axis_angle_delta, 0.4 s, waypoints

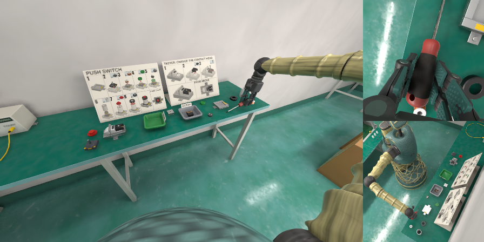R 794 -521 52, -3 9 -100, 96 28 0, 32. Head -6 41. Camera 134 -10 496, 75 -8 -66, -10 -99 0

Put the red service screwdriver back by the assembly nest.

position: 0.1 -0.4 -3.0; rotation: -0.96 -0.26 0.08 5.3; gripper: 0.0
head: 0.2 0.0
